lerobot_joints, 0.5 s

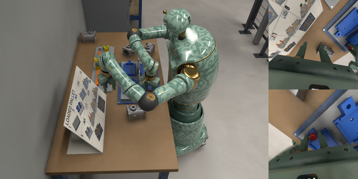R joints 111 -16 -93 100 -115 101 22, 304 142 58, -1 0 -100, 88 -48 0, 32. L joints 113 45 -77 94 151 -139 -137, 540 251 192, 0 -1 -100, -87 -49 0, 42. Torso joints 213. Base. Camera 420 1139 1104, -1 -70 -72, -100 2 0
{"right_j1.pos": 110.8, "right_j2.pos": -15.5, "right_j3.pos": -93.3, "right_j4.pos": 99.6, "right_j5.pos": -115.3, "right_j6.pos": 100.9, "right_j7.pos": 22.3, "right_grip.pos": 29, "left_j1.pos": 112.8, "left_j2.pos": 45.2, "left_j3.pos": -77.1, "left_j4.pos": 93.6, "left_j5.pos": 150.8, "left_j6.pos": -138.6, "left_j7.pos": -137.3, "left_grip.pos": 38, "t1.pos": 212.9, "forward.pos": 0.0, "left.pos": 0.0, "turn_left.pos": 0.0}

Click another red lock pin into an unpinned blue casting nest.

{"right_j1.pos": 111.5, "right_j2.pos": -15.5, "right_j3.pos": -92.7, "right_j4.pos": 99.3, "right_j5.pos": -114.7, "right_j6.pos": 101.5, "right_j7.pos": 21.7, "right_grip.pos": 31, "left_j1.pos": 112.5, "left_j2.pos": 44.5, "left_j3.pos": -77.1, "left_j4.pos": 93.6, "left_j5.pos": 150.4, "left_j6.pos": -138.2, "left_j7.pos": -137.1, "left_grip.pos": 38, "t1.pos": 213.0, "forward.pos": 0.0, "left.pos": 0.1, "turn_left.pos": 0.0}
